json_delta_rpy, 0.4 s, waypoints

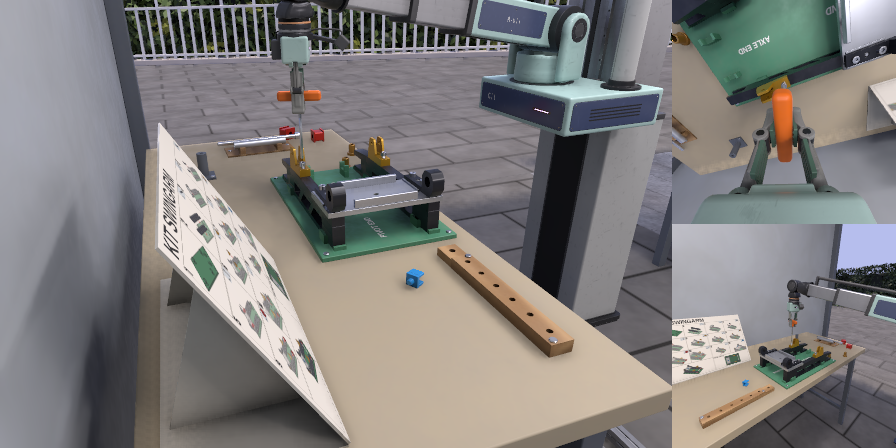R 757 124 1025, 1 -1 -100, 32 95 0, 16. Base. Camera 1015 1127 1237, -28 -86 -43, -95 33 -3

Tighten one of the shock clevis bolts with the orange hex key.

{"arm": {"position": {"x": 0.2, "y": 0.1, "z": 0.2}, "rotation": {"roll": 0.0, "pitch": 0.0, "yaw": 16.4}, "grip": 0.00}, "base": {"forward": 0.0, "left": 0.1, "turn_left": 0.0}}
